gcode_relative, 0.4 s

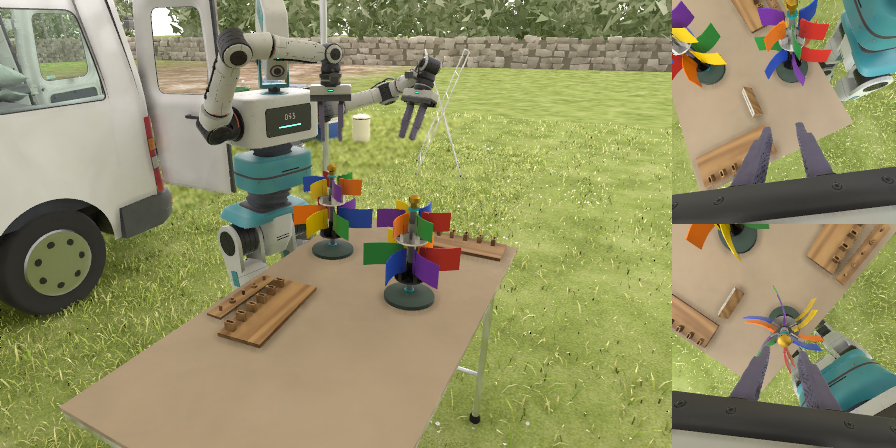R 325 25 1192, 0 0 -100, -72 -70 -1, 44. L 399 341 1159, -3 -42 -91, -100 5 1, 38. Base. Camera 1439 -1085 1527, -65 66 -38, 71 70 -1

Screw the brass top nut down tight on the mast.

T1 G91 G1 X-0.2 Y0.0 Z5.8
